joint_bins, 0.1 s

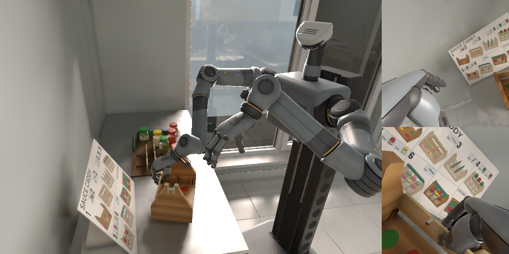R joints 93 39 -120 90 51 -59 118, 674 -123 104, 5 -9 -99, 91 -41 8, 1, tips 17 39 124, 24 57 125, 6 56 125, -13 42 57. L joints 53 60 -26 123 58 -99 55, 568 188 398, 0 0 -100, -100 0 0, 96, tips 17 13 122, 29 -106 123, 6 -107 125, -18 -107 121. Torso joints 701. Camera 947 724 811, -39 -80 -45, -90 43 2

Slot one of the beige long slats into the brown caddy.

128 128 128 128 128 128 128 0 128 128 128 128 128 128 128 128 128 128 128 128 128 128 128 128 128 128 128 255 128 128 128 128 128 128 128 128 128 128 128 128 128
